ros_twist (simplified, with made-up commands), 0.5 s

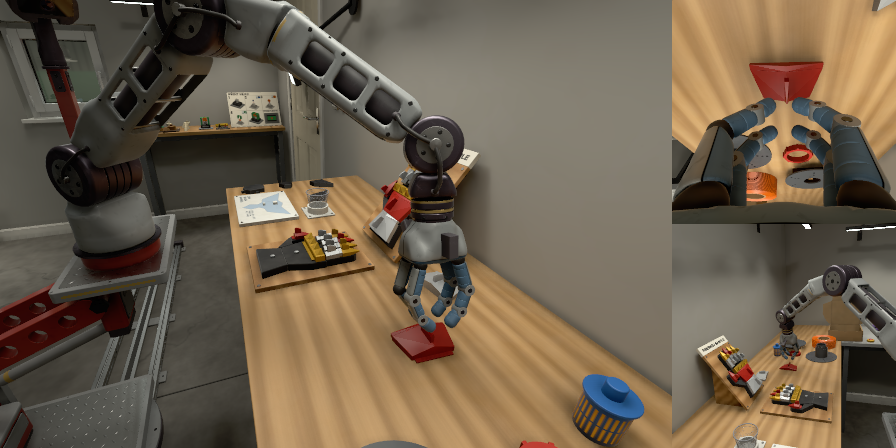R 798 -498 76, -3 -26 -97, 99 -10 0, 17, tips 19 -16 146, 18 17 147, -18 17 147, -18 -16 147. Base. Camera 519 -802 409, 33 84 -43, 93 -36 0

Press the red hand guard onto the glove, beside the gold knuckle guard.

twist: {linear: {x: 0.000, y: -0.003, z: -0.008}, angular: {x: 0.00, y: 0.00, z: -0.01}}
gripper: {position: 0.017}
thumb: {thumb_x: 0.000, thumb_y: 0.000, thumb_z: 0.000}
index: {index_x: 0.000, index_y: 0.000, index_z: 0.000}
middle: {middle_x: 0.000, middle_y: 0.000, middle_z: 0.000}
ring: {ring_x: 0.000, ring_y: 0.000, ring_z: 0.000}
cmd_vel: {linear: {x: 0.000, y: 0.000}, angular: {z: 0.000}}
